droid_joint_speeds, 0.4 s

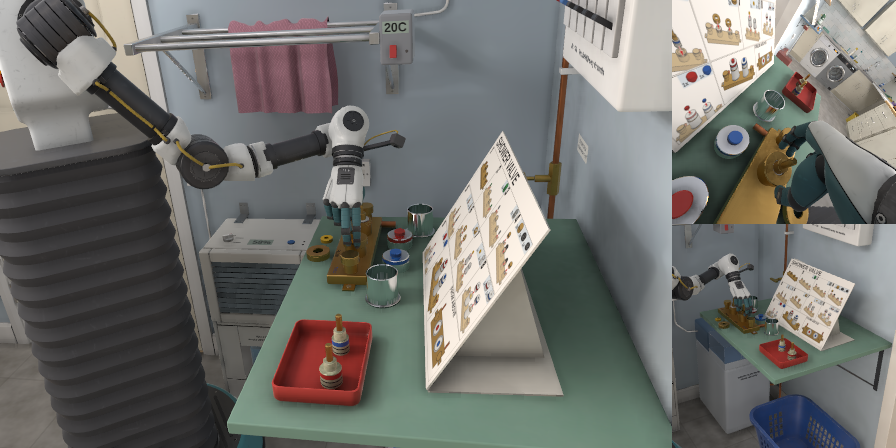R joints 31 4 63 -31 -113 114, 462 -365 69, 0 0 -100, -56 -83 1, 48, tips 4 16 123, 24 81 125, 6 77 124, -10 42 56, -22 41 51. Torso joints 448. Base. Camera 10 -1320 592, 36 83 -43, 90 -42 -7

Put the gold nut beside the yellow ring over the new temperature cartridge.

[-0.26, -0.05, 0.86, -0.25, 0.15, -1.25, 0.31, 0.018, -0.010, 0.003, 0.000, 0.001, 0.000, 0.001, 0.011, 0.003, 0.000, -0.003, 0.018, 0.001, -0.004, 0.017, 0.000, 0.001, -0.001, 0.000]
